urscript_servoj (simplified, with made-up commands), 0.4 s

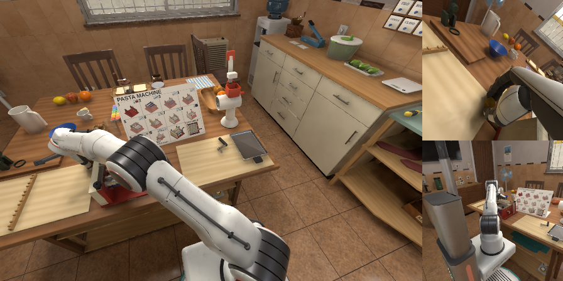R joints -44 55 58 -38 41 34, 694 550 30, 1 0 -100, 95 30 1, 31, tips 22 39 177, 34 92 178, 9 92 178, -14 57 94, -30 55 85. Torso joints 417. Base. Head -18 46. Camera 18 134 725, 66 -21 -72, -30 -95 0
servoj([-0.7612, 0.9625, 1.0149, -0.6643, 0.7141, 0.5924])
rq_move(197)
set_thumb([0.022, 0.039, 0.177])
set_index([0.034, 0.092, 0.178])
set_middle([0.009, 0.092, 0.178])
set_ring([-0.014, 0.057, 0.094])
set_little([-0.030, 0.055, 0.085])
set_torso([0.417])
set_base([0.000, 0.000, 0.0000])
set_head([-0.3082, 0.8002])

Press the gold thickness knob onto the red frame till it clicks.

servoj([-0.7610, 0.9638, 1.0160, -0.6668, 0.7114, 0.5967])
rq_move(235)
set_thumb([0.022, 0.044, 0.176])
set_index([0.034, 0.085, 0.178])
set_middle([0.009, 0.088, 0.177])
set_little([-0.030, 0.055, 0.084])
set_base([0.000, 0.000, -0.0005])
set_head([-0.3063, 0.8005])
